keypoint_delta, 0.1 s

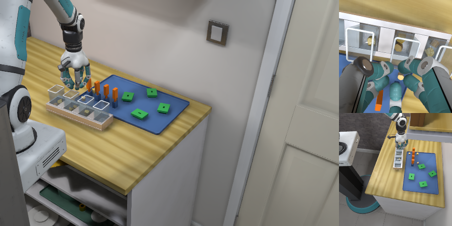R -305 764 1284, 0 100 0, -36 0 93, 22, tips 0 -18 147, 19 -6 146, 12 16 147, -11 16 147, -16 -6 146. Base. Camera 894, 4 56 83, 100 -8 0

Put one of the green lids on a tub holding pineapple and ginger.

R542489525502500493497500509t500494500i506498500m503505500r497504500l493499500 B500500500
